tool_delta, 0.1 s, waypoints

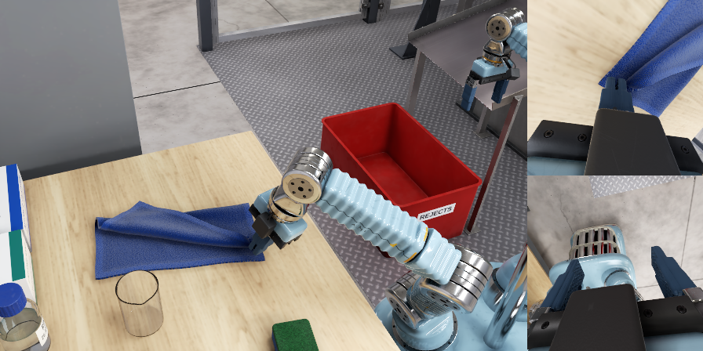R 612 798 1294, 0 100 0, 93 0 38, 94. L 3 778 726, -35 92 16, -61 -35 71, 2. Camera 1719, 1 64 77, 100 -1 0

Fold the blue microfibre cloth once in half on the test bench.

R500501500500500500500 L496493507500499498498
